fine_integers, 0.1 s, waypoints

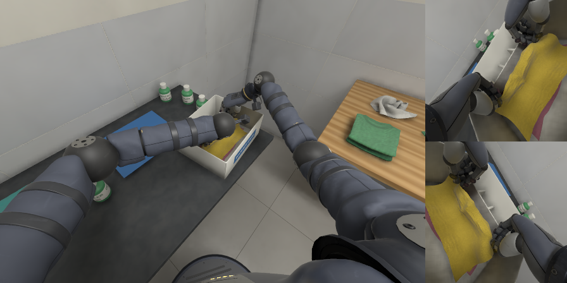R 671 -247 74, 11 -1 -99, 41 91 3, 0, tips 17 44 122, 21 58 125, 4 56 124, -12 54 122, -28 55 109. L 554 -104 75, 1 11 -99, -97 -24 -3, 0, tips 16 -42 123, 21 -55 126, 4 -53 124, -12 -49 122, -28 -51 109. Base. Head -15 50. Camera 125 -20 606, 62 -17 -77, -26 -97 0
67121,-24661,7413,6401,29618,148,0,1657,4392,12195,2090,5761,12479,385,5639,12359,-1249,5362,12182,-2802,5541,10870,55367,-10434,7458,-23993,18839,958,0,1619,-4161,12309,2122,-5497,12583,408,-5267,12395,-1246,-4875,12161,-2773,-5091,10928,0,0,0,-2637,8734

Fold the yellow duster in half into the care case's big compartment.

67960,-23983,7593,6377,29319,703,30,1651,4846,12000,2045,5245,12299,391,5643,12419,-1250,5415,12184,-2795,5537,10871,56096,-9692,7602,-23690,18556,842,0,1577,-4929,12054,2064,-4683,12246,418,-5145,12331,-1245,-4933,12158,-2757,-5154,10926,4,0,-6,-2677,8736
